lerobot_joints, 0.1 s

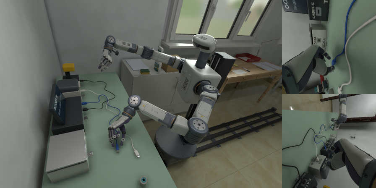R joints 102 10 -83 21 136 -79 -123, 765 -72 169, 61 36 -71, -50 86 0, 17, tips 15 24 124, 15 69 125, 7 43 74, -10 40 66, -21 40 59. L joints 84 54 -80 90 31 -89 24, 643 460 27, -8 70 -71, -99 -11 0, 15, tips 16 -26 125, 15 -68 126, 6 -44 74, -10 -40 66, -22 -39 59. Torso joints 525. Base. Camera 649 878 638, -17 -80 -58, -99 13 11
{"right_j1.pos": 102.2, "right_j2.pos": 10.5, "right_j3.pos": -83.5, "right_j4.pos": 21.5, "right_j5.pos": 136.3, "right_j6.pos": -79.3, "right_j7.pos": -122.9, "right_grip.pos": 18, "right_thumb_x.pos": 15.3, "right_thumb_y.pos": 24.1, "right_thumb_z.pos": 124.5, "right_index_x.pos": 15.2, "right_index_y.pos": 69.5, "right_index_z.pos": 125.2, "right_middle_x.pos": 6.6, "right_middle_y.pos": 43.4, "right_middle_z.pos": 74.2, "right_ring_x.pos": -9.8, "right_ring_y.pos": 40.4, "right_ring_z.pos": 66.3, "right_little_x.pos": -21.2, "right_little_y.pos": 39.5, "right_little_z.pos": 59.3, "left_j1.pos": 83.9, "left_j2.pos": 54.5, "left_j3.pos": -79.7, "left_j4.pos": 90.3, "left_j5.pos": 31.3, "left_j6.pos": -89.0, "left_j7.pos": 23.6, "left_grip.pos": 16, "left_thumb_x.pos": 15.5, "left_thumb_y.pos": -26.1, "left_thumb_z.pos": 124.7, "left_index_x.pos": 15.3, "left_index_y.pos": -68.4, "left_index_z.pos": 125.9, "left_middle_x.pos": 5.8, "left_middle_y.pos": -43.7, "left_middle_z.pos": 74.1, "left_ring_x.pos": -9.7, "left_ring_y.pos": -40.5, "left_ring_z.pos": 65.7, "left_little_x.pos": -21.6, "left_little_y.pos": -39.1, "left_little_z.pos": 59.4, "t1.pos": 525.2, "forward.pos": 0.0, "left.pos": 0.0, "turn_left.pos": 0.0}

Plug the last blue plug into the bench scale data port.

{"right_j1.pos": 102.2, "right_j2.pos": 10.5, "right_j3.pos": -83.5, "right_j4.pos": 21.6, "right_j5.pos": 136.3, "right_j6.pos": -79.3, "right_j7.pos": -122.9, "right_grip.pos": 18, "right_thumb_x.pos": 15.2, "right_thumb_y.pos": 24.2, "right_thumb_z.pos": 124.5, "right_index_x.pos": 14.9, "right_index_y.pos": 68.8, "right_index_z.pos": 126.1, "right_middle_x.pos": 6.6, "right_middle_y.pos": 43.5, "right_middle_z.pos": 74.4, "right_ring_x.pos": -9.9, "right_ring_y.pos": 40.4, "right_ring_z.pos": 66.4, "right_little_x.pos": -21.0, "right_little_y.pos": 39.5, "right_little_z.pos": 59.3, "left_j1.pos": 82.5, "left_j2.pos": 54.5, "left_j3.pos": -79.9, "left_j4.pos": 90.4, "left_j5.pos": 30.4, "left_j6.pos": -88.2, "left_j7.pos": 24.7, "left_grip.pos": 15, "left_thumb_x.pos": 15.5, "left_thumb_y.pos": -26.2, "left_thumb_z.pos": 124.7, "left_index_x.pos": 15.3, "left_index_y.pos": -68.8, "left_index_z.pos": 125.5, "left_middle_x.pos": 5.7, "left_middle_y.pos": -44.0, "left_middle_z.pos": 74.3, "left_ring_x.pos": -9.7, "left_ring_y.pos": -40.5, "left_ring_z.pos": 65.8, "left_little_x.pos": -21.5, "left_little_y.pos": -38.9, "left_little_z.pos": 59.1, "t1.pos": 525.2, "forward.pos": 0.0, "left.pos": 0.0, "turn_left.pos": 0.0}
